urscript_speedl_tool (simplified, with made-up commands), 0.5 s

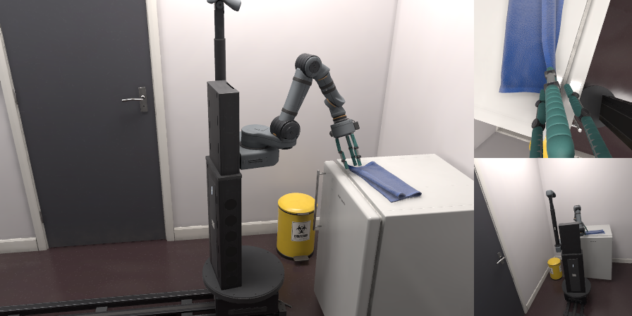R 524 785 1757, 28 88 -38, -42 -24 -87, 52. Base. Camera 1678, 0 39 92, 100 1 0

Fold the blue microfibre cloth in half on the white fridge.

speedl(in_tool([-0.015, -0.007, 0.011, -0.01, 0.01, 0.00]), a=5)
rq_move(217)
set_base([0.000, 0.000, 0.000])
